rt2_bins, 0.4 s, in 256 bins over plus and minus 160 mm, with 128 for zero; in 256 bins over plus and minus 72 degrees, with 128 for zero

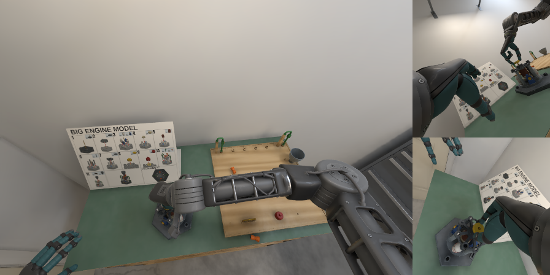R 406 110 154, 2 -1 -100, 51 86 0, 15, tips 16 25 124, 15 64 125, 6 45 63, -10 42 56. L 299 376 150, 64 -42 -64, -55 34 -76, 96, tips 15 12 123, 21 -106 124, 4 -106 125, -13 -107 122. Base. Camera 235 -9 721, 62 -8 -78, -12 -99 0

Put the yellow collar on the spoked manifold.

0 128 128 119 128 128 128 255 128 128 128 128 128 128 128 128 128 128 128 128 128 128 128 128 128 128 0 128 128 128 128 128 128 128 128 128 128 128 128 128 128 128
